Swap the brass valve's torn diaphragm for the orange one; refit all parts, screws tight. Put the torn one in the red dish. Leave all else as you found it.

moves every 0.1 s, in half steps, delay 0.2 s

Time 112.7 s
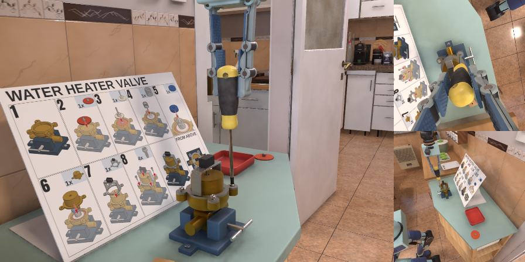C513 R516509390500600500587500450033e603434393

R498506499500384500500
R499506497500386500500
R499506497500386500500
R499506497500384500500
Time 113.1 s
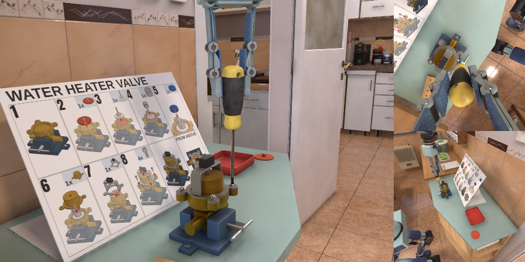C513 R515509389500600500594500534033e602434395

R498506499500384500500
R500506500500384500500
R501506498500386500500
R501506498500386500500
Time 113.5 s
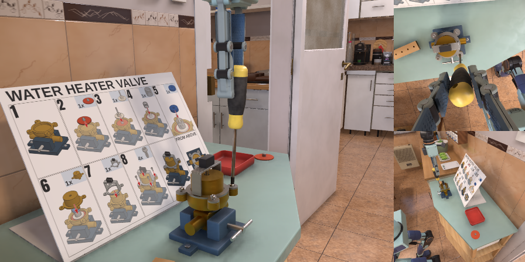C513 R515509389500600500535500594033e602434396

R501506498500384500500
R500506500500384500500
R502506501500384500500
R502506501500386500500
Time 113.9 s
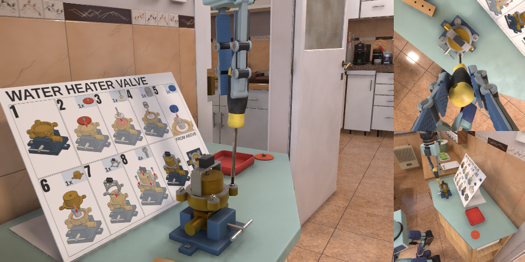C513 R516509389500600500451500587033e603434398

R502506501500384500500
R499506502500386500500e500502515
R499504502500386500500
R501504503498386499500
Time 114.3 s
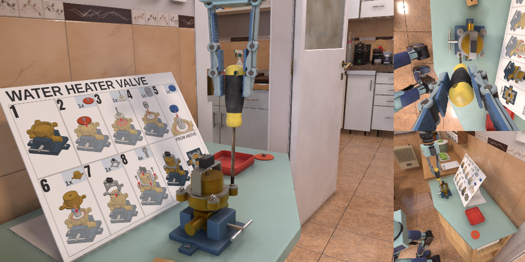C513 R516509389500600501402500519033e603434399

R501504503500384500500
R499504502500392500500
R499496502500432500500
R500488500500484500500
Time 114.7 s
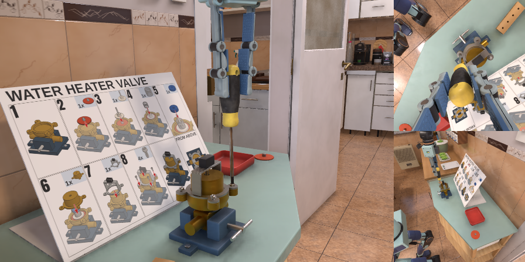C513 R516509389500600500421500438033e603434402

R501486498500544500500
R501494498500594500500
R499500497500614500500
R499500497500616500500
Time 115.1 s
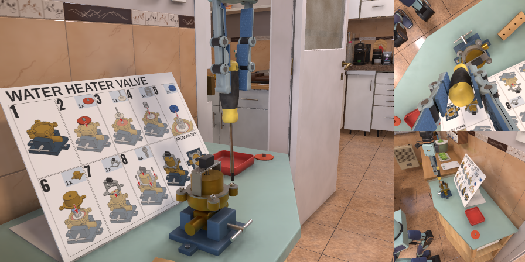C513 R516507389500600500417500444033e603434402

R499500497500618500500
R498500499500618500500
R498498499500618500500
R498498499500616500500
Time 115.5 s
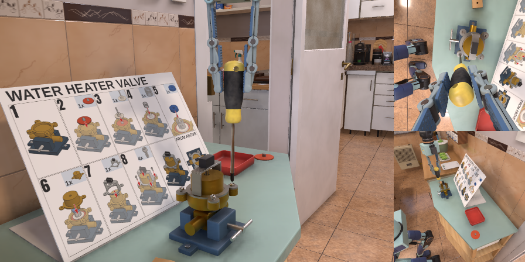C513 R516507389500600500404500529033e603434399

R498500499500616500500
R498500499500618500500
R498500499500616500500
R497500501500618500500
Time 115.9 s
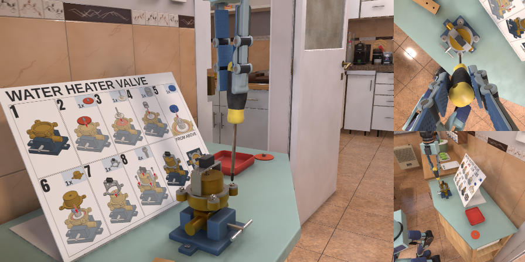C513 R516507389500600500463500593033e603434398

R497500501500616500500
R499500502500618500500
R501500503500616500500
R501498503500616500500
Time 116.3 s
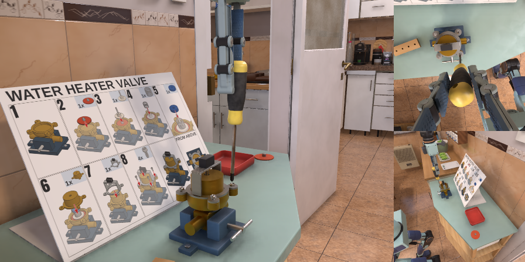C513 R515507389500600500550500586033e602434396

R499500502500616500500
R499500502500618500500
R501500503500616500500
R502498501502610501500
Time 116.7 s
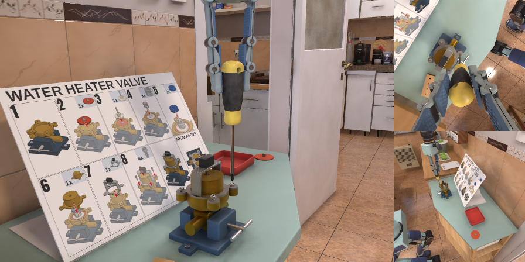C513 R515507389500600500599500515033e602434395

R502500501502566501500
R500500500500522500500
hold
hold
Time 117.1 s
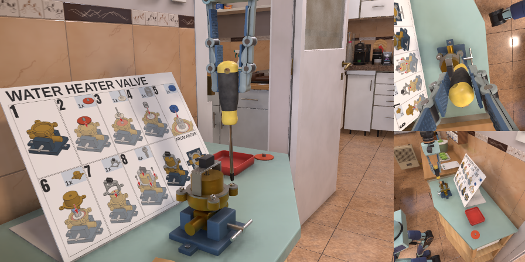C513 R515507390500600500589500454033e603434393

R502502501500538500500
R502504501500570500500
R502510501500544500500
R500514500500498500500
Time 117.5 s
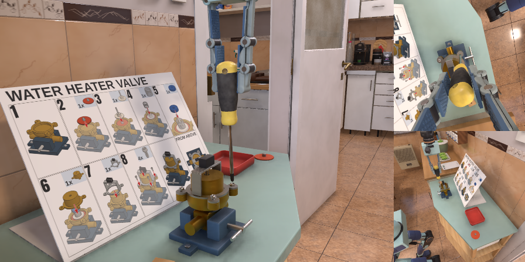C513 R515508390500600500578500437033e603434393

R498508499500446500500
R498506499500406500500
R498506499500386500500e499500513
R498506499500384500500
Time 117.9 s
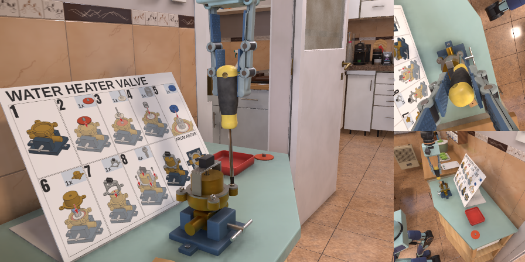C513 R515509390500600500586500449033e603434393

R498506499500386500500
R499506497500386500500
R499506497500384500500
R498506499500384500500
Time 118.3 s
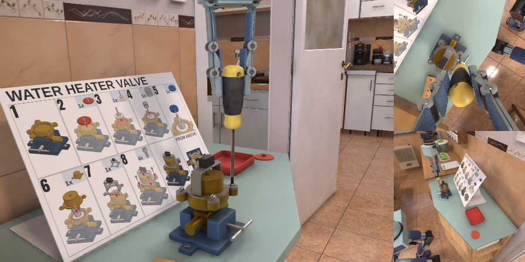C513 R515509389500600500594500533033e603434395

R500506500500384500500
R501506498500386500500
R501504498500384500500
R501504498500386500500
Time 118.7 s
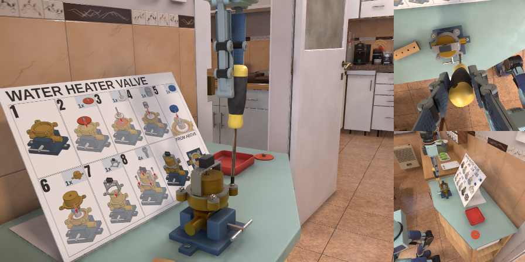C513 R515509389500600500536500593033e603434396

R502504501500384500500
R502504501500382500500
R502504501500384500500
R502504501500386500500
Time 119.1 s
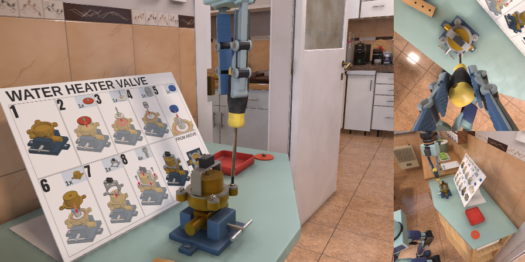C513 R516509389500600500452500588033e603434398

R502504501500386500500
R499504502500384500500
R499504502500384500500e496504518
R499504502500384500500
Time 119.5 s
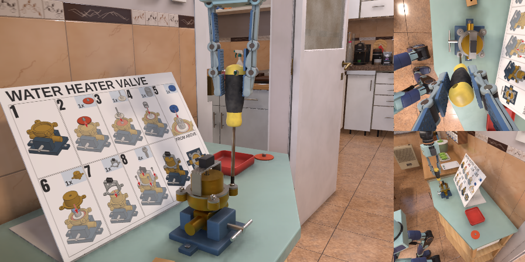C513 R516509389500600500402500520033e603434399

R501504503500386500500
R499504502500392500500
R499496502500432500500
R499488502500484500500
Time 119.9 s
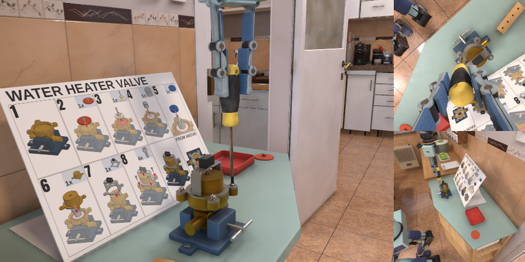C513 R516509389500600500421500439033e603434402

R500488500500544500500
R502494496500592500500
R499498497500614500500
R499500497500618500500
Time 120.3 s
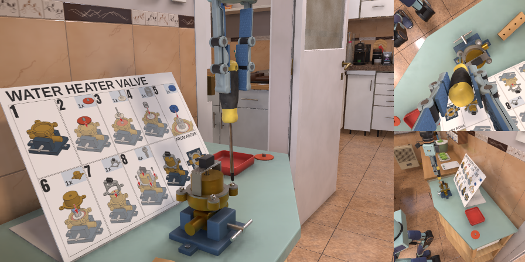C513 R516507390500600500417500444033e603435402

R499500497500618500500
R501500498500616500500
R498498499500618500500
R498498499500618500500
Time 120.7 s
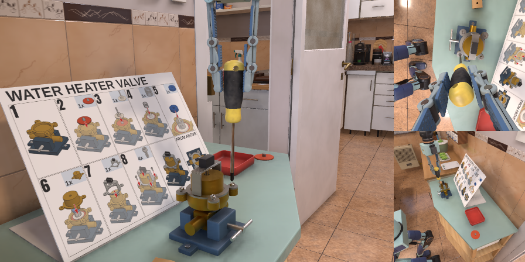C513 R516507389500600500404500529033e603434400

R498500499500618500500
R498500499500618500500
R497500501500618500500
R497500501500618500500
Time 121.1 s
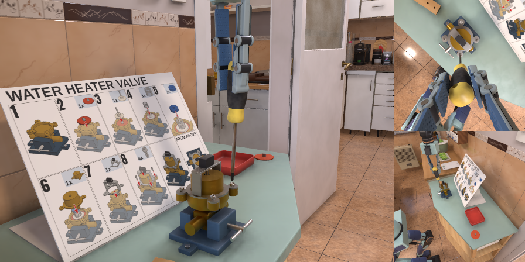C513 R516507389500600500463500593033e603434398

R499500502500618500500
R499500502500618500500
R499500502500616500500
R499500502500618500500
